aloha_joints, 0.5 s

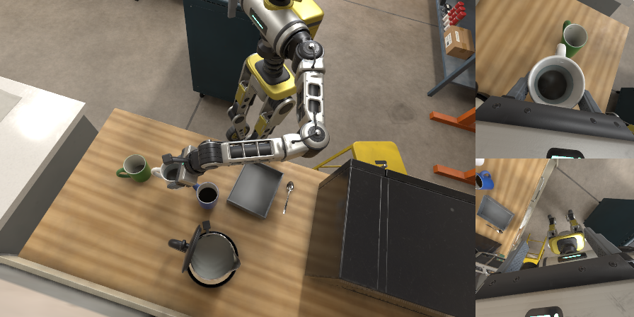R joints 155 5 -102 77 -26 101 -108, 278 34 487, 0 0 -100, 0 -100 0, 110. L joints 82 61 -80 81 -85 58 -17, 588 332 172, 48 -32 -82, -56 -83 -1, 78. Torso joints 482. Camera 598 642 912, -27 -33 -90, -88 47 9
[1.426, 1.068, -1.401, 1.411, -1.481, 1.013, -0.302, 0.70, 2.703, 0.088, -1.778, 1.350, -0.455, 1.758, -1.892, 1.00, 0.482]

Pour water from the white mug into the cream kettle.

[1.490, 1.315, -1.337, 1.542, -1.449, 1.131, -0.253, 0.61, 2.704, 0.090, -1.778, 1.353, -0.454, 1.757, -1.891, 1.00, 0.482]
